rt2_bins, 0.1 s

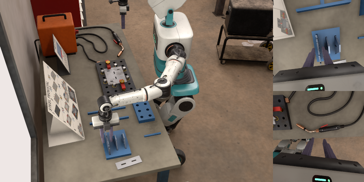R 336 -350 177, 0 0 -100, -1 -100 0, 40. L 460 621 59, 0 0 -100, -98 -18 0, 30. Base. Camera 401 1652 1308, -6 -75 -66, -100 7 2

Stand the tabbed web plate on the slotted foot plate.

0 128 128 128 128 128 128 176 127 128 127 128 128 128 194 128 128 128
